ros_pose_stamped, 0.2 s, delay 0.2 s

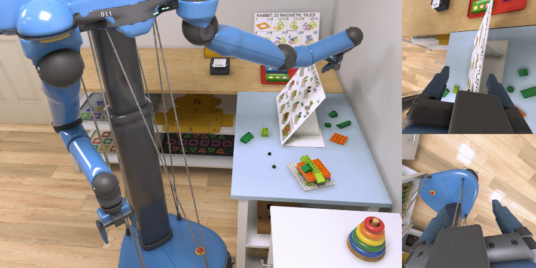R 180 -212 815, 0 0 -100, 0 -100 0, 94. L 55 838 1062, -64 -3 -76, 56 66 -50, 79. Base. Camera 954 -338 1756, -68 42 -60, 55 83 -5
right_pose: {position: {x: 0.1799, y: -0.2122, z: 0.8146}, orientation: {x: 1.000, y: 0.000, z: 0.000, w: 0.000}}
right_gripper: {position: 0.0940}
left_pose: {position: {x: 0.0554, y: 0.8375, z: 1.0618}, orientation: {x: -0.384, y: -0.857, z: 0.156, w: 0.306}}
left_gripper: {position: 0.0794}
base: {forward: 0.0000, left: 0.0000, turn_left: 0.000}

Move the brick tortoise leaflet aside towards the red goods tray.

right_pose: {position: {x: 0.1798, y: -0.2122, z: 0.8146}, orientation: {x: 1.000, y: 0.000, z: 0.000, w: 0.000}}
left_pose: {position: {x: 0.0551, y: 0.8383, z: 1.0224}, orientation: {x: -0.385, y: -0.857, z: 0.156, w: 0.306}}
